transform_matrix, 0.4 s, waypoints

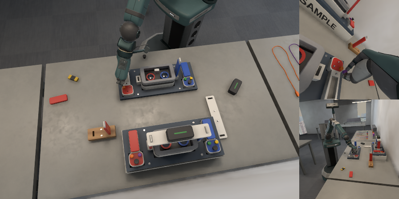R 626 274 71, 11 -11 -99, 81 59 3, 3, tips 15 34 124, 16 58 125, 7 45 63. Base. Camera 806 658 826, -27 -28 -92, -77 64 3
matrix: -0.581 0.806 0.113 0.626 0.800 0.591 -0.106 0.274 -0.152 0.029 -0.988 0.071; gripper: 0.003; thumb: 0.015 0.034 0.124; index: 0.016 0.058 0.125; middle: 0.007 0.045 0.063
base: 0.000 0.000 0.000

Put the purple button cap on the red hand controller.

matrix: -0.619 0.776 0.118 0.608 0.770 0.630 -0.100 0.307 -0.152 0.029 -0.988 0.064; gripper: 0.000; thumb: 0.016 0.041 0.122; index: 0.018 0.049 0.122; middle: 0.007 0.046 0.063
